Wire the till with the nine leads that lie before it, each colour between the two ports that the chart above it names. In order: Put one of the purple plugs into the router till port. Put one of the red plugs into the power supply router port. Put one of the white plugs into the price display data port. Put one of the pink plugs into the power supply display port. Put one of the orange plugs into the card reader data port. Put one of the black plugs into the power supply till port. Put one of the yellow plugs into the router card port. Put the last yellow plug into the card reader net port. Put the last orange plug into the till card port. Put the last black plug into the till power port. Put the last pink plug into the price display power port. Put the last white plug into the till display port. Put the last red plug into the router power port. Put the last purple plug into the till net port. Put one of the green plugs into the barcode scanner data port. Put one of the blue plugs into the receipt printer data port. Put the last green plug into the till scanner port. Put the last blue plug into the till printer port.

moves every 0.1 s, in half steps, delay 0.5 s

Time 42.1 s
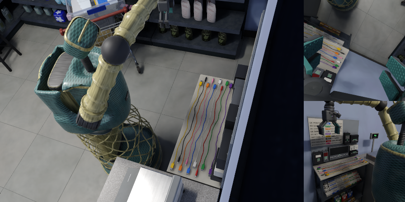C556 R482755550500600500518500598112e434691439

hold
B496500498
R500500500 B485500491
B470500483
B458501476
B449501471
R498498499 B444502469
R502502499 B443502468
B447501472
B455501477
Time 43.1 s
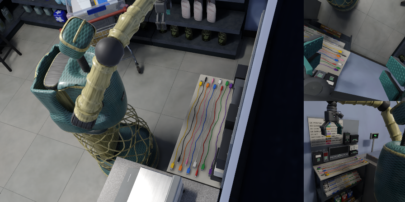C556 R470755546500600500524500597112e420691438

B466501481
R507502501 B481500490
hold
hold
hold
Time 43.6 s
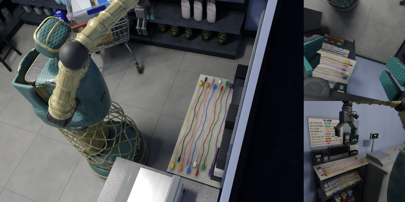C556 R450755541501600500533500594112e386691439

R496498500
hold
hold
hold
hold
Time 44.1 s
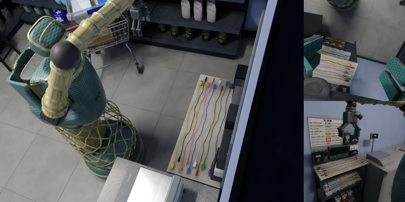C556 R447755541500600500535500594112e381691440

R500500500502502499500
R505504502504504498500
R510508502506506499500
R514512502507508501500
R519516502511512500500
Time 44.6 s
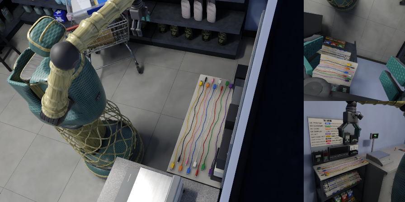C556 R447755541500600500535500594112e381691440

R521518503513514499500
R524520504514518498500
R530522504519520498500
R535526504521522497500e514512474
R538528502522526499500e516514473
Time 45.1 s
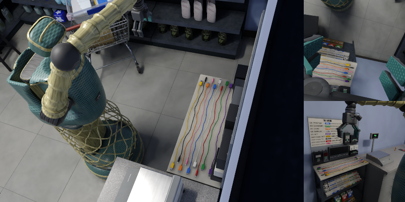C556 R450758541501600506542494591112e382691438

R540528502524530500500e515514471
R544528500527532501500e516514467
R548530498529534502500e517514466
R553532496529536502500e517516466
R557532494532538503500e517520464
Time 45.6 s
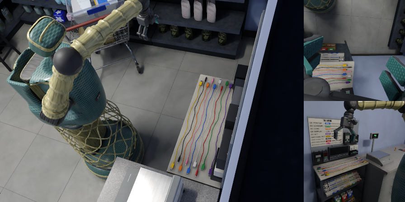C556 R459764542505597522559479578112e385694433

R557534490533540505500e518522461
R560532486536544506500e517522459
R561532479538544507500e516522458
R565532473538546507500e518524457
R567534468539548509500e518528457
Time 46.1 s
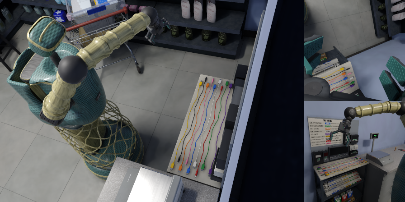C556 R472773542513589544581464547112e390698424

R568536460542548510500e518528457
R564538453542548510500e518530457
R565534444543550511500e515530456
R565536440544550511500
R563532436544550509500
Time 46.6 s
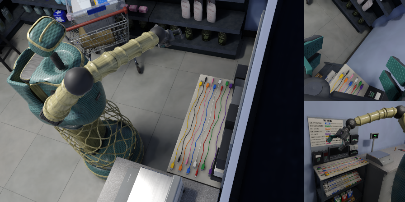C556 R490782536531571563593464495112e395705413

R563528432543550507500
R565524425543550502500
R566522417540552502500e515528476
R567520410535552500500
R563518406530554498500
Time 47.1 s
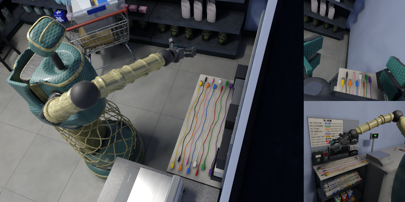C556 R510792519558546567579490439112e400713402

R559518398525558497500e513516499
R552524388519560498500e515516500
R545530381513560499500e514514502
R531534380509560500500e514512507
R516540381505560502500e514512507
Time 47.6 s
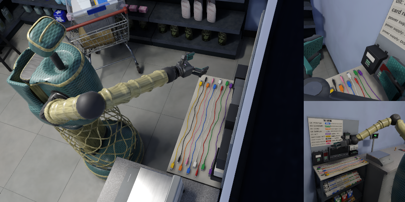C556 R527797495586527544541517410112e404721396

R503542382500558504500e514512507
R492544385499556507500e512510508
R481544390498554510500e512510508
R470542400494552511500e512510508
R462540407492548512500e512510508
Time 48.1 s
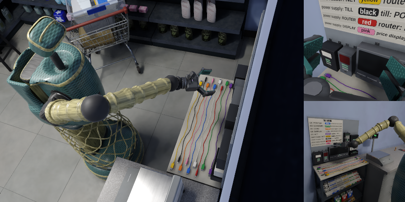C556 R536805466597525500494527404112e407725395

R459538415492544512500e511510506
R458534427492540512500e510510507
R454530437493538514500e510510507
R454524446493534514500e510508507
R458520455492530512500e509508505
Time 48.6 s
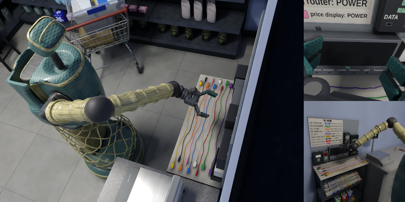C556 R530817437584532455448521417112e410729396

R461518463492526512500
R466516469494522511500
R472512477495518509500
R478508486496514506500
R485504491498510505500
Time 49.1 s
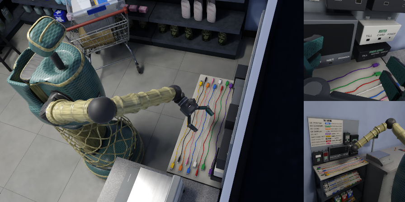C556 R519825419561536430422509438112e412731396

R491502495
hold
hold
R500500500
hold
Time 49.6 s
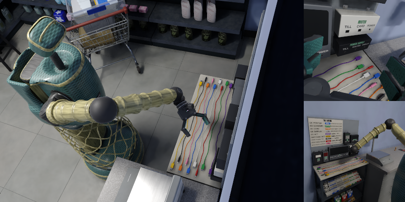C556 R512828413547537420414501450112e413732397

hold
hold
hold
R499498503
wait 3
R478494505498500501468
R456488509498498501500
R440492494499486498500
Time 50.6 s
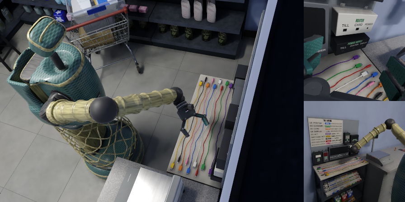C556 R511828413546538420413500450112e413732397

R439506473499476498500
R460528446500470500500
R490544430497468499500
R510552425497466499500
R518554428499466498500
R520554427499466498500
